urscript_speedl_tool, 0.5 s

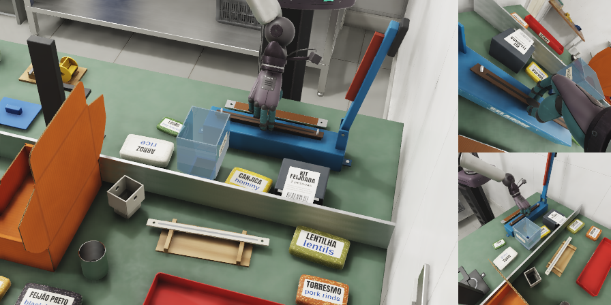R 146 1149 1255, 0 100 0, -27 0 -96, 15, tips 15 31 124, 24 62 125, 7 61 126, -10 40 62, -21 39 56. Base. Camera 2055, 3 71 70, 100 -4 0

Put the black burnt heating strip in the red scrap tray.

speedl(in_tool([0.001, 0.003, -0.014, 0.00, 0.00, 0.00]), a=5)
rq_move(253)
set_thumb([0.000, 0.000, 0.000])
set_index([0.000, 0.000, 0.000])
set_middle([0.000, 0.000, 0.000])
set_ring([0.001, 0.003, -0.008])
set_little([-0.002, 0.003, -0.008])
set_base([0.000, 0.000, 0.000])
